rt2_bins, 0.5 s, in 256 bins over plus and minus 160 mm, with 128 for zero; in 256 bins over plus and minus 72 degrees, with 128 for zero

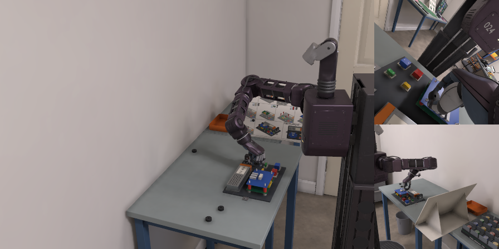R 299 -84 86, 0 0 -100, -96 27 0, 10, tips 13 24 104, 13 55 105, 5 38 53, -9 35 47, -18 35 43. Base. Camera 288 1503 992, 17 -90 -41, -98 -17 -5

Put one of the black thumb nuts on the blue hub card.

0 127 128 119 128 128 128 255 128 128 128 128 128 128 128 128 128 128 128 128 128 128 128 128 128 128
